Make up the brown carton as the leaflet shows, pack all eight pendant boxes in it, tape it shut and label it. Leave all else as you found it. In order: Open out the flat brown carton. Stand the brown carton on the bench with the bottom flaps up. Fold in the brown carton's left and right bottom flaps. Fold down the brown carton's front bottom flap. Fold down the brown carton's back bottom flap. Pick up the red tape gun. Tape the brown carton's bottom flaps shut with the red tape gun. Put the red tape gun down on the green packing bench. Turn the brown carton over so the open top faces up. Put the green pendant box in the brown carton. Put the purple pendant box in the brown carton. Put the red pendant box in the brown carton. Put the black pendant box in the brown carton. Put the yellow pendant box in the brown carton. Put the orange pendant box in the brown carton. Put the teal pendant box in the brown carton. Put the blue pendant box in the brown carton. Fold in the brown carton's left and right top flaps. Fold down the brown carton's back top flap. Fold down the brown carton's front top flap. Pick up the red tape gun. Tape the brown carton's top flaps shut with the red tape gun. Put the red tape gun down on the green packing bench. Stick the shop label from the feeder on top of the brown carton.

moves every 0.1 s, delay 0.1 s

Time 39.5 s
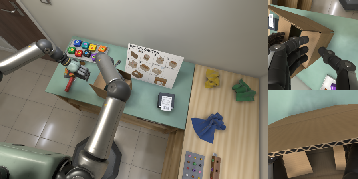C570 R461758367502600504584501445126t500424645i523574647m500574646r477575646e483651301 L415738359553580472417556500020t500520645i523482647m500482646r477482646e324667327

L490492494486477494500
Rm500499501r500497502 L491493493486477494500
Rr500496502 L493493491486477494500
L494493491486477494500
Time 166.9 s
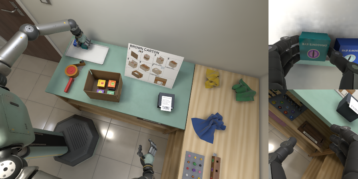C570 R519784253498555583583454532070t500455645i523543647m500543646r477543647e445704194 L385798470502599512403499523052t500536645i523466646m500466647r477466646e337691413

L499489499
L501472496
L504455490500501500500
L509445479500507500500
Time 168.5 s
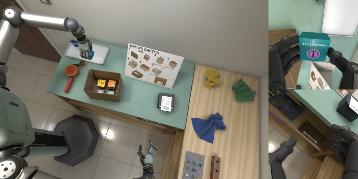C570 R519784253498555583583454532070t500455645i523543647m500543646r477543647e445705194 L417745409500600499538501593052t500536645i523466646m500466646r477466646e343656407

L526490447496548498500e531488480
L527492445496549498500
L528495444495548497500
L529498442495545497500
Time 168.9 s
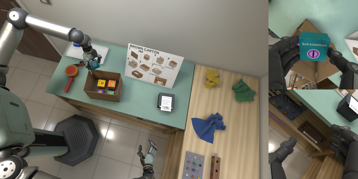C570 R519784253498555583583454532070t500455645i523543647m500543646r477543647e445704194 L429741385499600493591504542052t500536645i523466646m500466646r477466646e356650399

L528502443496540496500
L527511444497529497500
L525523448498518498500
L519542465499508499500e530524477
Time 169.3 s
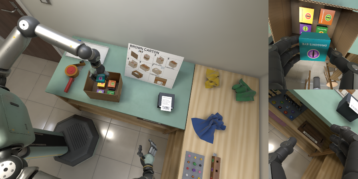C570 R519784252498555583583454532070t500455645i523543647m500543646r477543647e445704194 L442745359497599488599502490052t500536645i523466646m500466646r477466646e371649386

L512557482
L508564491
L506564494
L503555497
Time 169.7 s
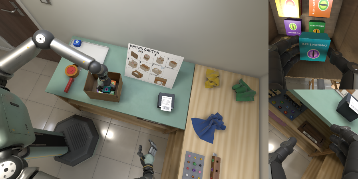C570 R519784253499555583583454532070t500455645i523543647m500543646r477543647e445704193 L449770350497599488599501485052t500536645i523466646m500466646r477466646e383663378

L501541500
L499529501
L499518501
L498511501
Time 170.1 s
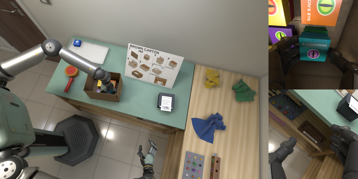C570 R519784252498555583583454532070t500455645i523543647m500543646r477543647e445704193 L450787350497599488599501486052t500536645i523466646m500466646r477466646e387676375

L498508501
hold
hold
hold
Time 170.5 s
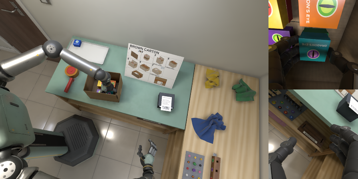C570 R519784252498555583583454532070t500455645i523543647m500543646r477543647e445704193 L450790350498599488599500486051t500536644i523466646m500466646r477466646e387679374

Lt500493499i500504500m500504500r500504500
L498500500t500498500i500501500m500501500r500501500
Lt500501500i500499500m500499500r500499500
L498499501
L498498501t500501500i500499500m500499500r500499500
L498494500t500501500i500499500m500499500r500499500
L497478500t500503500i500497500m500497500r500497500
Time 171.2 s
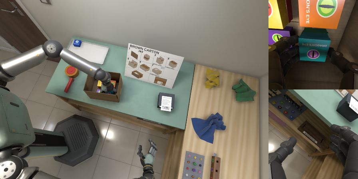C570 R519784253498555583583454532070t500455645i523543647m500543646r477543647e445704193 L450789350498599488599501486055t500538645i523465646m500465647r477465647e387678374

L496460501t500507500i500494500m500493500r500494500
L494446503t500510500i500491500m500491500r500491500
L491440506t500508500i500492500m500492500r500492500
L490437508e485460507
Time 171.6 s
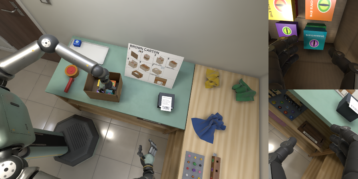C570 R519784253498555583583454532070t500455645i523543647m500543646r477543647e445704193 L449777350498599488599500486063t500541645i523461646m500461647r477461647e384668378

L487441512500499500500e483463507
L480456525500494501500e477473515
L473472539501486502500
L467488549502474503500
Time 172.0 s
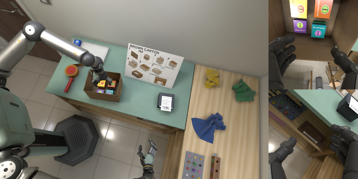C570 R519784252498555583583454532070t500455645i523543647m500543646r477543647e445704194 L443750356499599488599500490075t500547645i523455646m500454647r477455647e374652384

L465499553503464503500
L464504554504458503500
L465506552504456503500
L466508550503455503500e470509521
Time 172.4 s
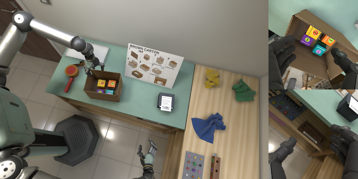C570 R519784253498555583583454532070t500455645i523543647m500543646r477543647e445704194 L429747379500600492592503540075t500548645i523455646m500454647r477455647e358653398

L466509550503454503500
L466510550504454502500
L466511551504454501500
L466512550504454500500
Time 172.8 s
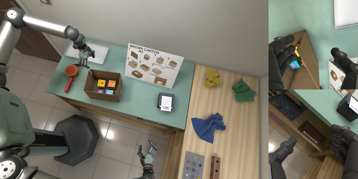C570 R519784252498555583583454532070t500455645i523543647m500543646r477543647e445704194 L414752402500600497544503590075t500548645i523455646m500454647r477455647e343658408

L467513550504454499500
L466515551503454499500e474513509
L466516550503455498500e477512507
L466517551504455498500
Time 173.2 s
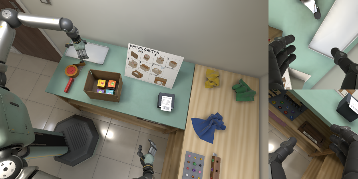C570 R519784253498555583583454532070t500455645i523543647m500543646r477543647e445704194 L399758424501600502475498597075t500548645i523455646m500454647r477455647e329664414

L466518550503457497500
L466520550503459497500
L467522549503462497500
L468524548503465496500
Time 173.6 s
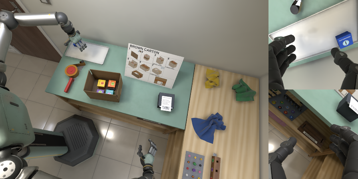C570 R519784253498555583583454532070t500455645i523543647m500543646r477543647e445704194 L385766447501600508420496561075t500548645i523455646m500454647r477455647e318671416

L468527547502470496500e497514501
L470533544502479497500
L474536540502487498500
L481536528
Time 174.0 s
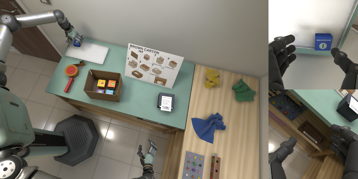C570 R519784253499555583583454532070t500455645i523543647m500543646r477543647e445705194 L371779468502599511402499520075t500548645i523455646m500454647r477455647e316678417

L490531515
L495518505
L499505500
L500499499500500500500
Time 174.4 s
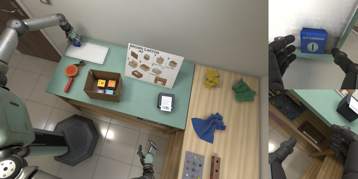C570 R519784253498556583583454532070t500455645i523543647m500543646r477543647e445704194 L365792477502599512401500515075t500548645i523455646m500454647r477455647e321686416

hold
hold
L498507498500501500500t500498500i500502500m500502500r500502500
L498514498t500494500i500506500m500505500r500505500
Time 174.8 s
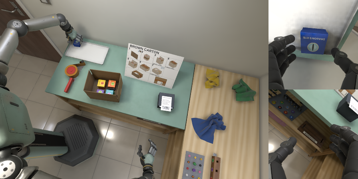C570 R519784253498555583583454532070t500455645i523543647m500543646r477543647e445704194 L365792477502599512401500515075t500548645i523455646m500454647r477455647e322686416

L498512498500501500500t500491500i500509500m500509500r500509500
L499506499t500489500i500511500m500511500r500511500
Lt500492500i500506500m500507500r500506500
L499500498t500496500i500502500m500501500r500502500
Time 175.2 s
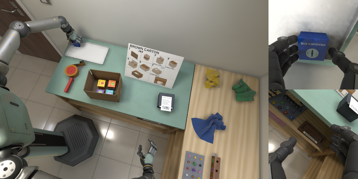C570 R519784253498555583583454532070t500455645i523543647m500543646r477543647e445704194 L365797477502599512401500516060t500540645i523462646m500462647r477462647e323689416

Lt500493499i500503500m500503499r500503499
L499499499t500490498i500505499m500505499r500505499
hold
Lt500490499i500507500m500505500r500506500
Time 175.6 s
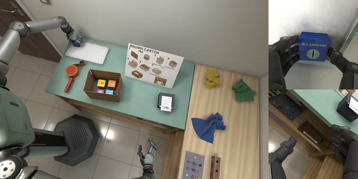C570 R519784253498555583583454532070t500455645i523543647m500543646r477543647e445704194 L365798477502599512401500516053t500536644i523465646m500465646r477465646e323689416

L499495499m500506500
L500488499
L504472498i500506499
L511457495500502500500
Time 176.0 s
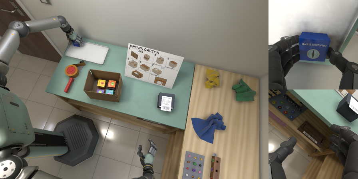C570 R519784253498555583583454532070t500455645i523543647m500543646r477543647e445704194 L365796477502599512401500516052t500536645i523466647m500466647r477466647e322688416

L522451489500506500500
L533449483500511501500
L539454476499518503500
L542458470498526504500
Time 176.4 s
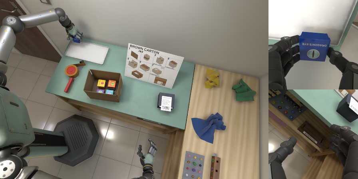C570 R519784253499555583583454532070t500455645i523543647m500543646r477543647e445704194 L374776473503599512403499525052t500536645i523466647m500466647r477466647e321678416

L542463465498534504500
L539468461498538504500e528476491
L538470454497543503500
L534473452497545503500
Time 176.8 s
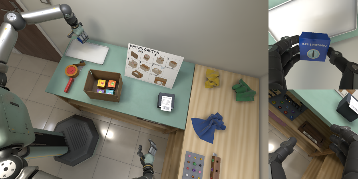C570 R519784253498555583583454532070t500455645i523543647m500543646r477543647e445705194 L393759458501600508427496568052t500536645i523466647m500466647r477466647e332668414

L531477449497548503500
L527481448496547502500
L525483446496548501500e520483489
L523485445496548501500e520482487
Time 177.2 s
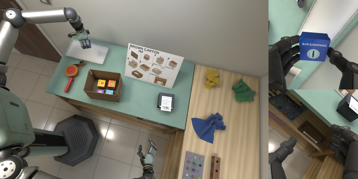C570 R519784253498555583583454532070t500455645i523543647m500543646r477543647e445704194 L408749436501600502489498599052t500536645i523466647m500466647r477466647e339660410

L520487444496547500500e520485487
L519488442496547499500e519487487
L519489440496548498500e520487486
L517492439496547498500e521488485
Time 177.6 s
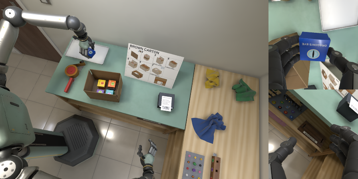C570 R519784253498555583583454532070t500455645i523543647m500543646r477543647e445705193 L418743411500600496559503581052t500536645i523466647m500466647r477466647e346652405

L516495438496545497500
L515497438496543497500
L515500439496539497500
L517504437496535497500
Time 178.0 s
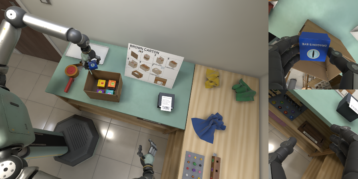C570 R519784253498555583583454532070t500455645i523543647m500543646r477543647e445704194 L426741383499600492597503525052t500536645i523466647m500466647r477466647e354648398

L517514443497522498500
L515526449498512498500
L504542468
L492556485
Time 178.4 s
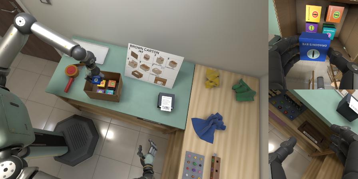C570 R519784252498555583583454532070t500455645i523543647m500543646r477543647e445704194 L434748357498599488599501487052t500536645i523466647m500466647r477466647e367650390

L486563495
L487561497
L491552499
L495541500
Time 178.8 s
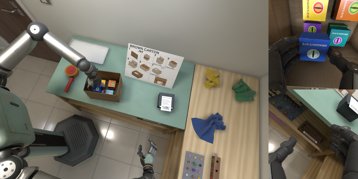C570 R519784253498555583583454532070t500455645i523543647m500543646r477543647e445704193 L430774353498599488599500486052t500536645i523466647m500466647r477466647e372666391

L497527500
L498518500
L498510501
L498507501
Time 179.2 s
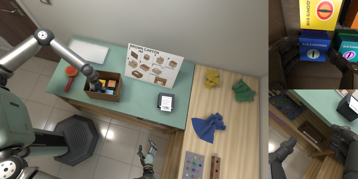C570 R519784252498555583583454532070t500455645i523543647m500543646r477543647e445704194 L429788352498599488599500486052t500536645i523466647m500466647r477466647e374675391

hold
hold
hold
Rt500503500i500496500m500496500r500497500 Lt500495500i500503500m500502500r500502500
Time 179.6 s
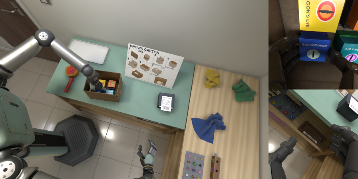C570 R519784253498555583583454532070t500455645i523543647m500543646r477543647e445704194 L429790352498599488599500487052t500536645i523467646m500466647r477466647e375676391

Rt500507500i500495500m500495500r500493500 L498500501t500501500i500501500m500501500r500501500
Rt500510500i500495500m500495500r500495500 L498499501i500499500m500499500r500499500
Rt500505500i500495500m500495500r500495500
Rt500505500i500495500m500495500r500495500 L499498501t500501500i500499500m500498500r500498500
Rt500501500i500499500m500500501r500499500 L499493500i500498500r500498500
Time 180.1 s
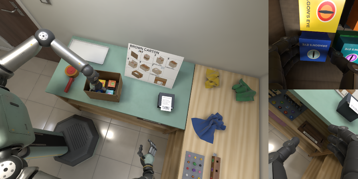C570 R519784253498555583583454532058t500462645i523538647m500538646r477538647e445704194 L429790352498599488599500486055t500538645i523465646m500465647r477465647e374676391

Rt500508499i500497500m500497500r500496499 L499478500t500505500i500494500m500495500r500495500e499484499
Rt500501500i500499500m500499500r500498500 L500461501t500508500i500492500m500492500r500492500
Rt500504500i500497500m500497500r500497500 L502448502500501500500t500510500i500489500m500489500r500490500
Rt500499500i500498500r500499500 L506440503t500511500i500489500m500488500r500489500
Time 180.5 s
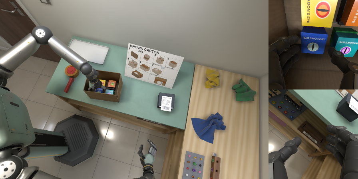C570 R519784253498555583583454532051t500466645i523535647m500535647r477534646e445704194 L429781353498599488599500487062t500541645i523461646m500461647r477461647e373669391

L510438505t500512500i500488500m500488500r500488500
L512439505t500512500i500488500m500488500r500488500
L508449504t500513500i500488500m500489500r500488500
L503460502t500513500i500488500m500489500r500488500
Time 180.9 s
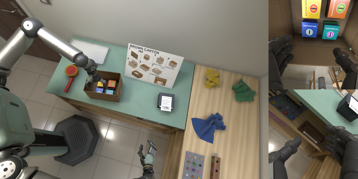C570 R519784253498555583583454532050t500465645i523533647m500533647r477533647e445704194 L434754354499599488599500486089t500554645i523447647m500447647r477447647e369655390

L499479501t500512500i500489500m500489500r500488500e500487493
Lt500513499i500489499m500488499r500489499
Lt500509500i500491500m500490499r500490499
L499500500t500507500i500494500
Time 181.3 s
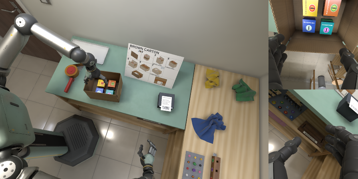C570 R519784253498555583583454532050t500465645i523533647m500533647r477533647e445704194 L435743355498599488599500486118t500568645i523432647m500432647r477432647e368648388

Lt500504500i500497500m500497500r500497500
hold
hold
R497498501 L497500501
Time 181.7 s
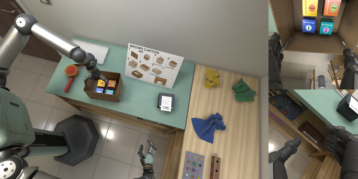C570 R519784253498555583583454532050t500465645i523533647m500533647r477533647e445704194 L435743355498599488599500486126t500575645i523426646m500426646r477426646e368648388

hold
hold
hold
B501497504
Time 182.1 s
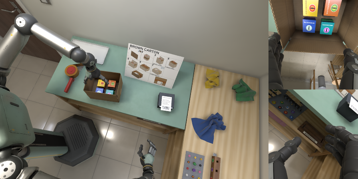C570 R519784253498555583583454532050t500465645i523533647m500533647r477533647e445704193 L435744355498599488599500486126t500576645i523426646m500426646r477426646e368648389

B502487515
L499499500 B505474530
B508462544
B511453554
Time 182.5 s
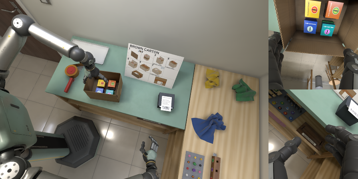C570 R524783260493556583580454538050t500465645i523533647m500533647r477533647e452704195 L433744357499599487600500492126t500576645i523426646m500426646r477426646e366648386

B512447560
B513445564
B512449561
B510454555
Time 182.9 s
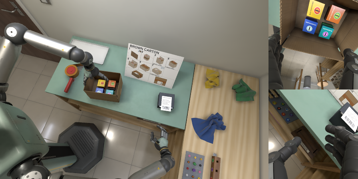C570 R540784279478555580572454552050t500465645i523533647m500533647r477533647e479704202 L433744357501599488599500511126t500576645i523426646m500426646r477426646e360648375

B508463544
B506474531
B503486518
hold
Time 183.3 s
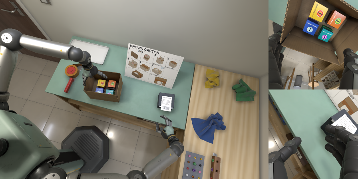C570 R547784294468555577565454560050t500465645i523533647m500533647r477533647e499704211 L431744358503599488597500523126t500576645i523426646m500426646r477426646e356648366

hold
hold
hold
hold
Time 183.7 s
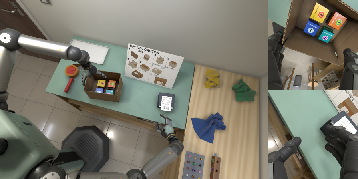C570 R546783295468555577565454560050t500465645i523533647m500533647r477533647e500704212 L429743359503599488597500523126t500576645i523426646m500426646r477426646e355648365

hold
hold
hold
R494496501500498499500 L496499501500500498500
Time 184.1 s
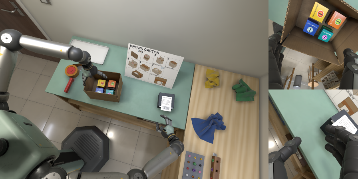C570 R547784294468555577565454560050t500465645i523533647m500533647r477533647e500704212 L431744358503599488597500523126t500576645i523426646m500426646r477426646e356648365

R482490506501490493500 L488495503501501492500
R467482512502480487500 L480492506502501485500
R454476523504473484500 L473493510502502478500
R449474533506469484500 L471496514503502475500
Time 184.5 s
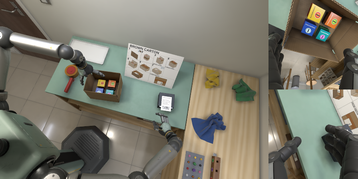C570 R537779298460558571545445570050t500465645i523533647m500533647r477533647e501699210 L426742360518598490596484522126t500576645i523426646m500426646r477426646e343649369

R448475539507467484500 L472500516504502474500
R450476539509466485500 L476503515504502474500
R451477538511466487500 L479505513504502473500
R452478538513467489500 L481507511505502474500
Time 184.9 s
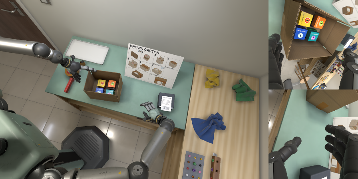C570 R514769315442562554492431572050t500465645i523533647m500533647r477533647e502689221 L415742367555584494583447517126t500576645i523426646m500426646r477426646e307661373

R451479538515467490500 L482509509506502474500
R450480538516466491500 L484509507506501474500
R448483539518465493500 L486510507507500474500
R448486539519466494500 L489510506507500475500
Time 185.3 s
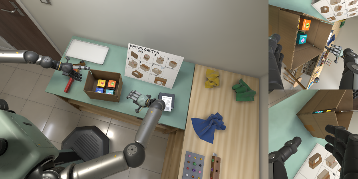C570 R492760331429561534452421539050t500465645i523533647m500533647r477533647e499681240 L409745371582557499557418509126t500576645i523426646m500426646r477426647e280679364

R456491532517471496500 L491510504506500479500
R467494523514478498500 L494507502505500483500
R482498511508487499500 L498503500503500490500
R494499501503496500500
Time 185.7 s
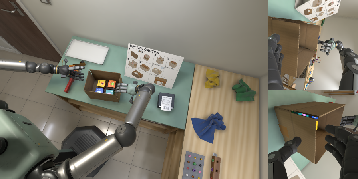C570 R474757344421559518440420498050t500465645i523533647m500533647r477533647e489680260 L405749374595531503531405501126t500576645i523426646m500426646r477426647e272686359

R500499497 L501498497
hold
hold
hold
